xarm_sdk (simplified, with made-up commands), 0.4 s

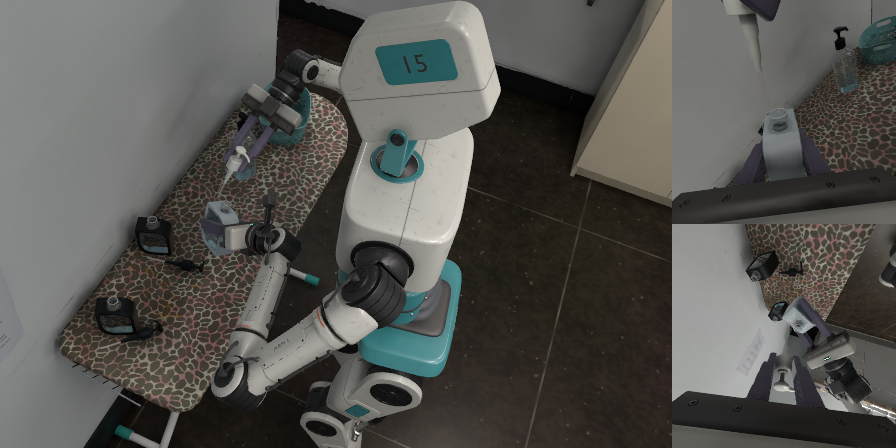R 418 -82 1066, 33 77 -54, -94 25 -23, 29. L 450 -29 903, 74 -42 -52, -64 -68 -37, 45. Base. Camera 48 920 2207, 8 -62 -78, -96 -25 10
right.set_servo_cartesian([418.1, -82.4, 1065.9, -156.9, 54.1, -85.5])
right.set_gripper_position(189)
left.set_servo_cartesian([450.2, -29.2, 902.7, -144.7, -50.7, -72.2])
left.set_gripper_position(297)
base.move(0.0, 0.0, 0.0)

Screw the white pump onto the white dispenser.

right.set_servo_cartesian([405.5, -96.9, 1077.9, -179.1, 58.6, -108.8])
right.set_gripper_position(3)
left.set_servo_cartesian([449.0, -32.1, 904.7, -144.5, -50.7, -72.5])
left.set_gripper_position(231)
